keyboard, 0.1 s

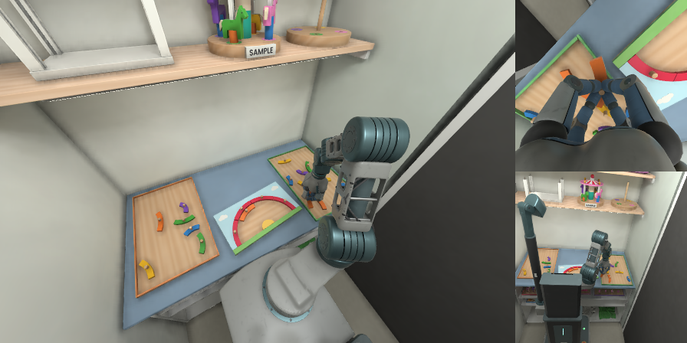R 258 698 490, 1 100 0, -56 0 83, 7, tips 0 -12 157, 13 0 157, 0 15 157, -13 0 157. Base. Camera 784, 0 73 69, 100 0 0

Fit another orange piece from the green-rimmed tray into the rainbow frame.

> a21 s10 q1 x7
